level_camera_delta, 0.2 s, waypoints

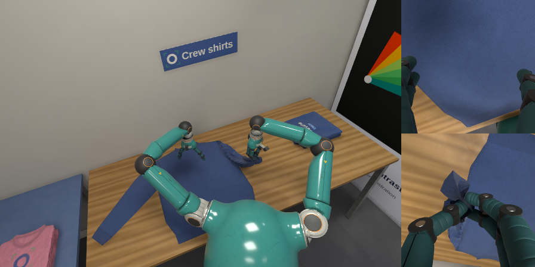R 185 913 793, -1 100 1, -80 0 -60, 0, tips 0 -8 145, 12 4 147, -12 3 147. L -167 983 882, 0 100 0, 97 0 -23, 126, tips 0 75 145, 12 -74 147, -12 -74 147. Base. Camera 1185, -8 67 74, 99 11 0

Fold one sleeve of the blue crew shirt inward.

R450530470502480503501t500532478i500475485m500475484 L500500500 B500500500
